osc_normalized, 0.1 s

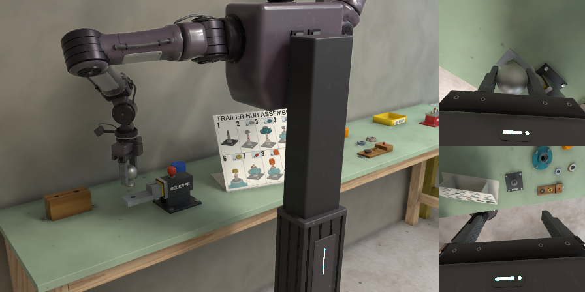R 355 -499 539, 0 0 -100, 0 -100 0, 110. L 305 364 132, 0 1 -100, 65 -76 -1, 50. Base. Camera -933 838 658, 80 -52 -31, -55 -84 0

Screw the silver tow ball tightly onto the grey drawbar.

[0.000, 0.000, 0.000, 0.000, 0.000, 0.000, -1.00, -0.004, -0.003, -0.007, 0.001, -0.001, 0.005, 0.28, 0.000, 0.000, 0.000]
